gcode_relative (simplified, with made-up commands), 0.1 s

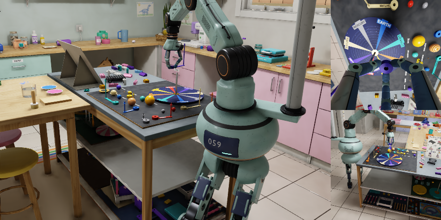R -379 -519 966, 0 1 -100, 60 -80 0, 27, tips 0 -20 146, 19 11 146, -19 11 146. Base. Camera 1093 449 1331, -78 -53 -34, -57 82 2

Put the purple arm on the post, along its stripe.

G91 G1 X-18.3 Y-0.1 Z-1.4 A-0.2 B0.2 C0.9 S11.9
